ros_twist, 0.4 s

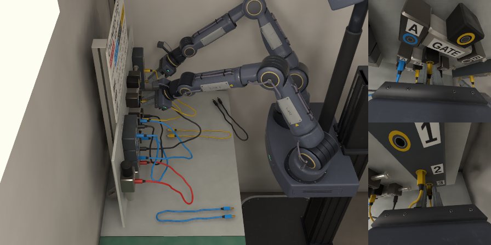R 665 -284 200, 73 12 -67, -1 -98 -19, 13. L 672 -57 277, 72 -30 -63, -1 -91 42, 12. Base. Camera 554 1254 1466, -2 -71 -71, -100 2 0

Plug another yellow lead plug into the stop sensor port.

right_twist: {linear: {x: 0.018, y: 0.000, z: 0.002}, angular: {x: 0.00, y: 0.00, z: 0.00}}
right_gripper: {position: 0.000}
left_twist: {linear: {x: 0.019, y: 0.000, z: 0.002}, angular: {x: 0.00, y: 0.00, z: 0.01}}
left_gripper: {position: 0.000}
cmd_vel: {linear: {x: -0.001, y: 0.000}, angular: {z: 0.000}}
